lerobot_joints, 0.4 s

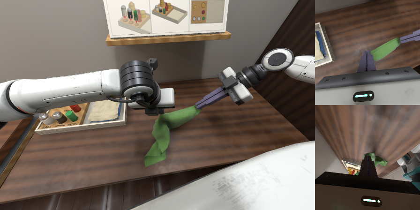R joints 87 94 -91 118 118 -60 111, 389 -299 937, 23 58 -78, -97 16 -17, 2. L joints 87 6 -87 105 -115 78 79, 416 -132 937, 33 -33 -88, -41 -89 18, 2. Torso joints 337. Base. Head -19 49. Camera 144 -25 1303, 62 -21 -75, -32 -95 0
{"right_j1.pos": 86.6, "right_j2.pos": 94.2, "right_j3.pos": -91.1, "right_j4.pos": 118.1, "right_j5.pos": 118.4, "right_j6.pos": -59.9, "right_j7.pos": 110.5, "right_grip.pos": 2, "left_j1.pos": 87.4, "left_j2.pos": 5.6, "left_j3.pos": -86.7, "left_j4.pos": 105.3, "left_j5.pos": -114.7, "left_j6.pos": 77.6, "left_j7.pos": 79.3, "left_grip.pos": 2, "t1.pos": 336.5, "forward.pos": 0.0, "left.pos": 0.0, "turn_left.pos": 0.0, "pan.pos": -18.8, "tilt.pos": 48.7}

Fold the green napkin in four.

{"right_j1.pos": 83.3, "right_j2.pos": 87.4, "right_j3.pos": -92.7, "right_j4.pos": 110.4, "right_j5.pos": 114.8, "right_j6.pos": -58.9, "right_j7.pos": 110.3, "right_grip.pos": 0, "left_j1.pos": 84.5, "left_j2.pos": 0.1, "left_j3.pos": -90.0, "left_j4.pos": 93.3, "left_j5.pos": -115.3, "left_j6.pos": 75.8, "left_j7.pos": 75.1, "left_grip.pos": 1, "t1.pos": 336.5, "forward.pos": 0.1, "left.pos": 0.1, "turn_left.pos": 0.0, "pan.pos": -18.7, "tilt.pos": 48.7}
